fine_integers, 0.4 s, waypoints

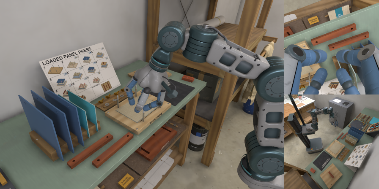R 575 -297 270, 29 -17 -94, 86 -39 34, 30, tips 0 -24 157, 24 0 157, 0 25 158, -24 0 158. Base. Camera 703 245 666, -21 -82 -54, -97 23 2
57537,-29700,27029,23819,15194,2283,2991,0,-2419,15737,2437,0,15726,0,2471,15769,-2427,0,15766,0,0,0

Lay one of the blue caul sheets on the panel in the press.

57559,-29720,27005,23834,15201,2277,2995,0,-2438,15744,2454,0,15763,0,2462,15773,-2514,0,15807,12645,-278,-464
